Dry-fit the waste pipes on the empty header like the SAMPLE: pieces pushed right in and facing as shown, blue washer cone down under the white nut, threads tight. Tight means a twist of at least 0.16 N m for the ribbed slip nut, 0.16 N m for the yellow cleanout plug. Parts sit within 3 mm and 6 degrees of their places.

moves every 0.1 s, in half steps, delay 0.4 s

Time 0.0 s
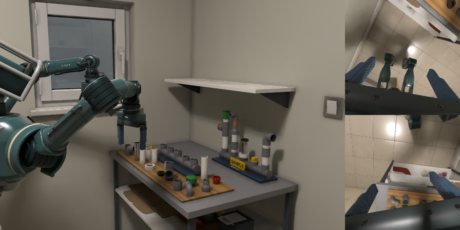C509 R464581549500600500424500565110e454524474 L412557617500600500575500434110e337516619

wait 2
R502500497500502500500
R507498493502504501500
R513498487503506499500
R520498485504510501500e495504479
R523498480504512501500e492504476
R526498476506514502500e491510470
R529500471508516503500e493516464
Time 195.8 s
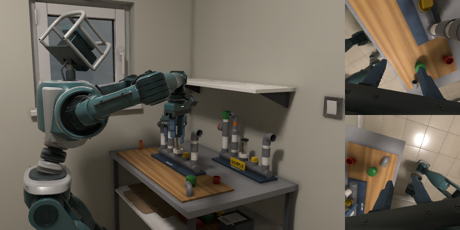C509 R506572557500600500447500415039e488520484 L504594619500600500597500477065e450531670

L509496489
L522498476
L537524460
L547552450
L553572445
L553578445
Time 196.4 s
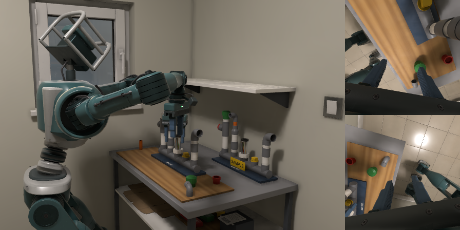C509 R506572557500600500447500415039e488520484 L506593617500600500597500477065e450531669

L550580447500500497500
L545576454
L534562463
L522548476
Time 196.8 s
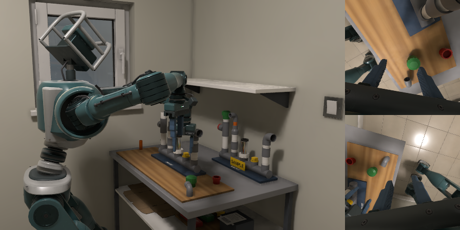C509 R506572557500600500447500415039e488520484 L517607605499600500597501477065e459540652

L511526491
hold
L501500502
hold
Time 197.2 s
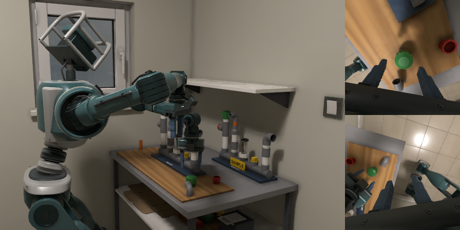C509 R506572557500600500447500415039e488520484 L524620597500600500597500477065e462550638

L500502500
L499514498
L497528500
L497536500
L499540498
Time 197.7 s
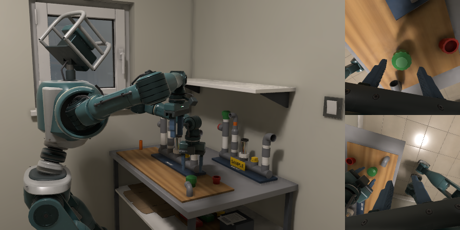C509 R506572557500600500447500415039e488520484 L524621597500600500597500477065e462551637

L499538498
L500530500
L501516502
L500506500
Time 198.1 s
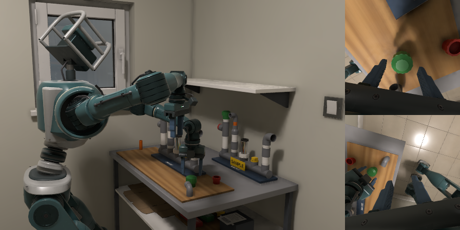C509 R506572557500600500447500415039e488520484 L524627597500600500597500477065e462555636

hold
L500500500500498500460
L500500500500498500460
L500500500500500500460
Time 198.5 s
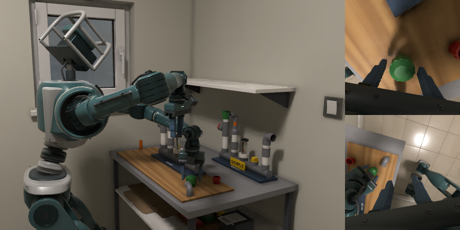C509 R506572557500600500447500415039e488520484 L524633597500600500597500477065e462557634

L500500500500502500460
L500500500500500500460
L500500500500500500490
L500500500500500500490
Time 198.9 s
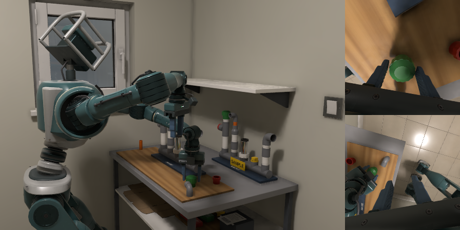C509 R506572557500600500447500415039e488520484 L524633597500600500598500478049e462557634

L500500500500500500490
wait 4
L498470501
L498436504
L496402511
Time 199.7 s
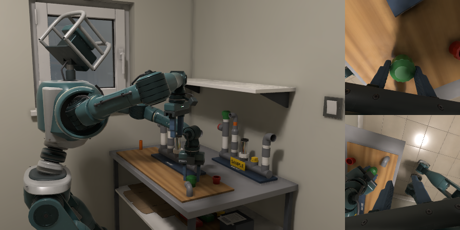C509 R506572557500600500447500415039e488520484 L524633597500600500598500478048e462557634

L488386520
L480380535
L470388551500502503500
L459406572
